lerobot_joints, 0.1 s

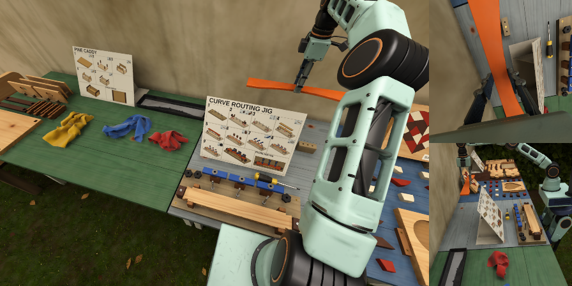R joints 10 50 24 44 -19 88 96, 678 -12 1123, 1 0 -100, -100 0 -1, 40. Torso joints 400. Base. Camera -8 155 1528, 58 16 -80, 27 -96 0
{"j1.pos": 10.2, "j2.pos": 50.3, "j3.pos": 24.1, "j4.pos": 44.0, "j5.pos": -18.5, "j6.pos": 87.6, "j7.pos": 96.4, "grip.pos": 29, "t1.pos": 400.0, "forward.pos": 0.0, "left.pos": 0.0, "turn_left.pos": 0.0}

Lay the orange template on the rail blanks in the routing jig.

{"j1.pos": 17.1, "j2.pos": 40.3, "j3.pos": 28.0, "j4.pos": 61.6, "j5.pos": -17.9, "j6.pos": 81.7, "j7.pos": 97.7, "grip.pos": 14, "t1.pos": 400.3, "forward.pos": 0.0, "left.pos": 0.0, "turn_left.pos": 0.0}
